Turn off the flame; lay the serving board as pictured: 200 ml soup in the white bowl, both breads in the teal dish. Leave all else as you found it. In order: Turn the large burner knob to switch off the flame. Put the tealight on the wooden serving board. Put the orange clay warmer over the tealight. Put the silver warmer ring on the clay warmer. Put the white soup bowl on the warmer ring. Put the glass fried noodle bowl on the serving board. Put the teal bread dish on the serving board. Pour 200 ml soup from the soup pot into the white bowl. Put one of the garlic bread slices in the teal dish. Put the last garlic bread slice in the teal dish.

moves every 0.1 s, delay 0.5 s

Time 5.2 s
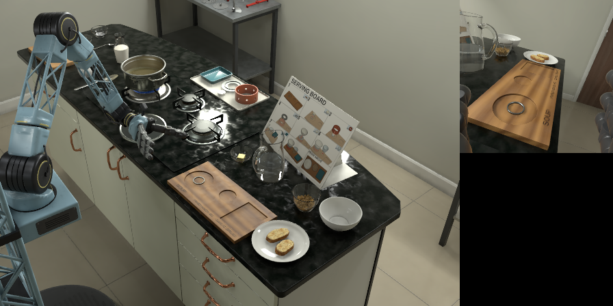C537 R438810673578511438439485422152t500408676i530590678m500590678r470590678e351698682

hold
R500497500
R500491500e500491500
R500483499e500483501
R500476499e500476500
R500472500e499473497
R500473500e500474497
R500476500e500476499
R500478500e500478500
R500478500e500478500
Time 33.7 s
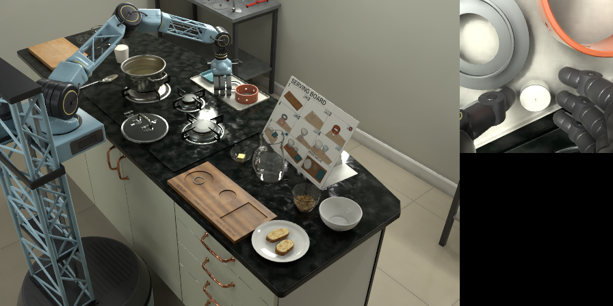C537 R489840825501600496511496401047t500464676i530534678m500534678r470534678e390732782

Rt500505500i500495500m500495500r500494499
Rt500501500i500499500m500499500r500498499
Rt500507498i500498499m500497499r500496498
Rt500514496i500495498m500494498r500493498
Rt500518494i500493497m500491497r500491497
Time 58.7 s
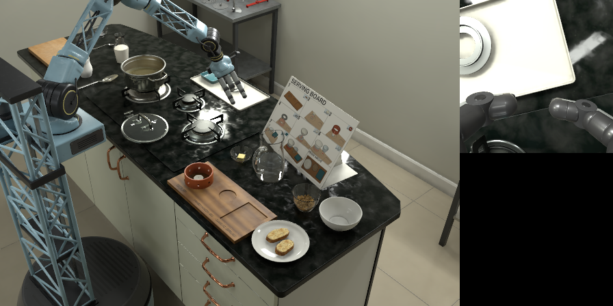C537 R500821806529593522539509408038t500467658i530619662m500528659r470623658e384696769

R505502516
R502500505
hold
hold
hold
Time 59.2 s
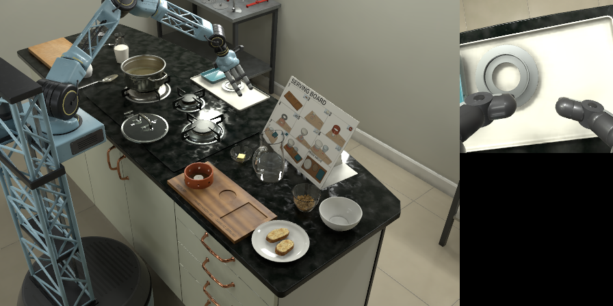C537 R504826830529592527547511412042t500466658i530624658m500531660r470625657e389710774

hold
R502504501497499503500
R504510503494498506500
R507517505490497509500
R507521506488497511500
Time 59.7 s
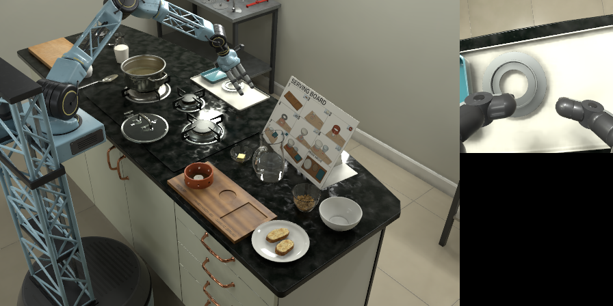C537 R505826832529591528547512413042t500466658i530625657m500531660r470625657e389710774

R507521505488496512500
R507520505489496511500
R507518504490497510500
R505520503492498509500
R503521502494498507500
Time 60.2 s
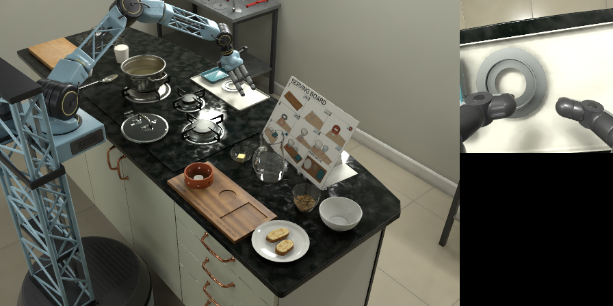C537 R506831833520596520549508413042t500466658i530625657m500531660r470625657e393718776

R502520501
R500515501
R500508500
hold
hold
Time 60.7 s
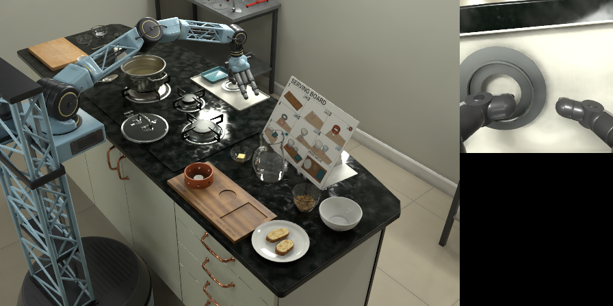C537 R509841835502600501552500415042t500466658i530625657m500531660r470625657e411744773

hold
Rt500504500m500498501
Rt500506500m500496501
Rm500496501
R500502500t500504500m500496501
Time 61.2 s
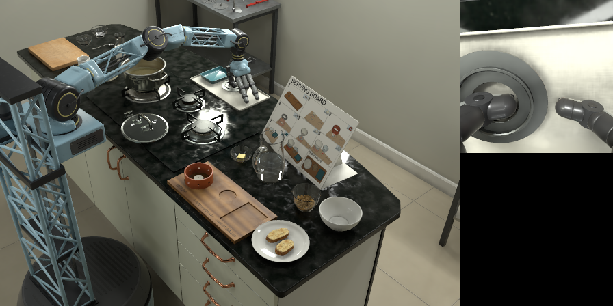C537 R509846835500600500553500415041t500466658i530625657m500531659r470625657e417752770

Rt500498500m500495501
hold
Rm500495500
Rm500495500
hold
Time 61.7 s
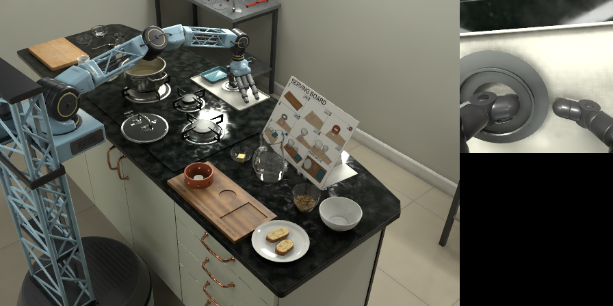C537 R509846835500600500553500415032t500471658i530625657m500527660r470625657e417752770

Rt500503499i500499501m500497499
Rt500507498i500495504m500493497r500496503
Rt500510497i500493506m500488494r500492507
Ri500493506
Rt500510497i500492506m500487494r500492506
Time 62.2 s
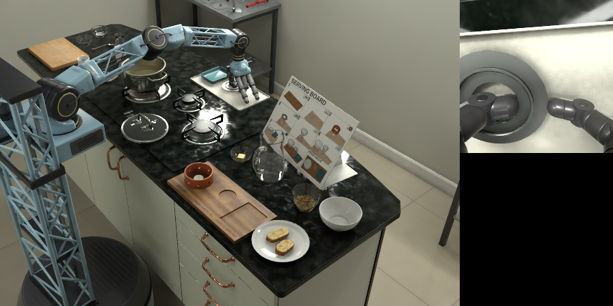C537 R509846835500600500553500415028t500469657i530625657m500521659r470625657e417752770

Ri500492506m500488495r500491507
R500503500500500501500t500507498i500492506m500492498r500492506
Rt500503500i500492505m500497500r500492506
Rt500501500i500494504m500498500r500495503
Ri500497502r500499501
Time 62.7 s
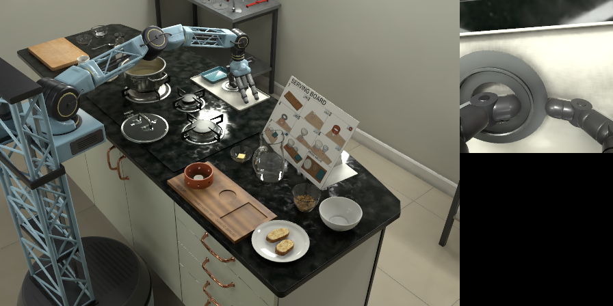C537 R509846835501600500553499415023t500472657i530619662m500519658r470619662e416752770

R499504500
R499499500502500501500i500499501
R499493498i500499500r500503498
R498484493502501500500
R497478484501502500500t500504500m500496500e483468508
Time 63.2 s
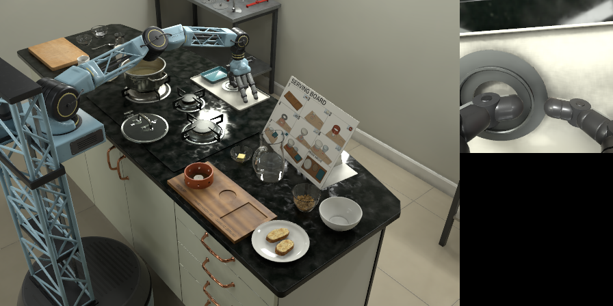C537 R509845835501600499553499415021t500474656i530613666m500518658r470615665e417753770

R494479473501503500500e478461510
R492485464500504500500
R490486456499505500500
R489484450499506500500
R488483447499506500500
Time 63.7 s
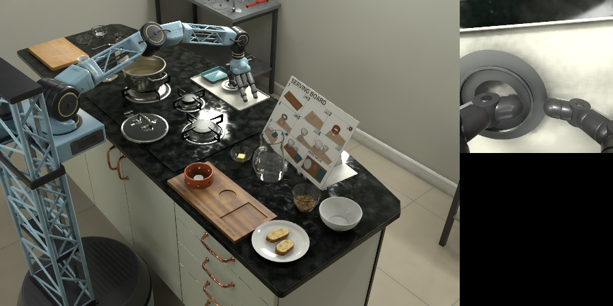C537 R508840832500600501552500415021t500474657i530612666m500518659r470616665e413744772

R488484446499506501500e482462496
R488484446499507501500e484466494
R489485446499507500500e487467492
R489485445499506500500e489468490
R488486445499506501500e491471490
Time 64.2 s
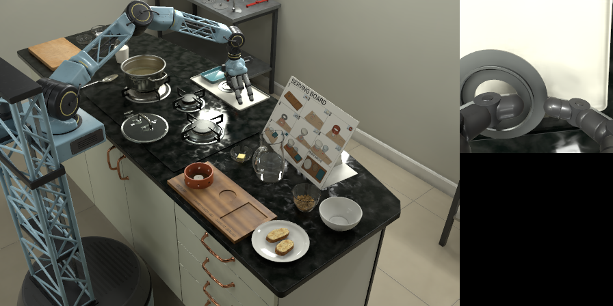C537 R503833810501600502544501410020t500474658i530613666m500518660r470616665e401721773

R489490444499506501500
R489492444499506500500
R489493444499507500500
R488494444499507501500
R488496444499506501500e500484488
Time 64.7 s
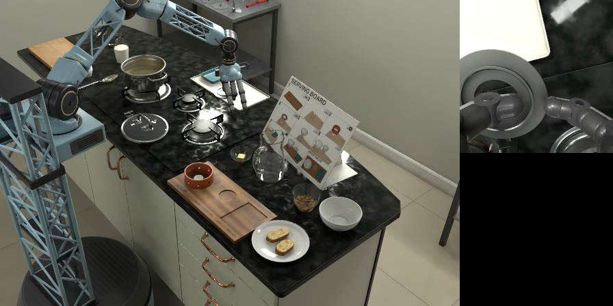C537 R497825782500600502534502406020t500474658i530613666m500518660r470616665e394704769

R489498444499506500500e501486488
R487500445499506500500
R488501444499506501500
R488502443499506501500
R488503444499507501500
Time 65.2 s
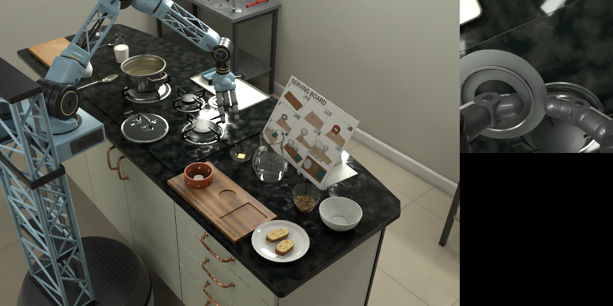C537 R491823756500600502524502403020t500474658i530613666m500518660r470616665e393693762

R487503444499507500500e510492485
R488503444499506500500e512493485
R488503444499506500500e514493482
R488502444500506500500e515492480
R487502444500506501500e517494479
